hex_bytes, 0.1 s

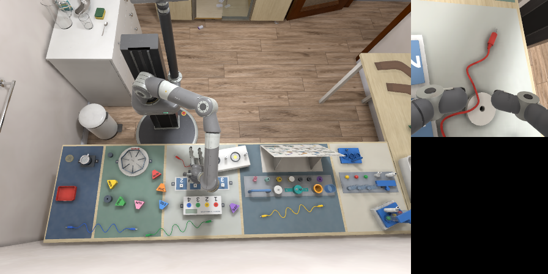R -54 1402 280, -41 79 45, 20 -40 89, 24, tips 0 -25 158, 30 125 157, 0 23 160, -30 125 157. Base. Camera 2279, 3 94 33, 100 -3 0

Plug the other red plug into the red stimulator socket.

82E83285680688F8B4D74800800800800800800800800800800800800800800800
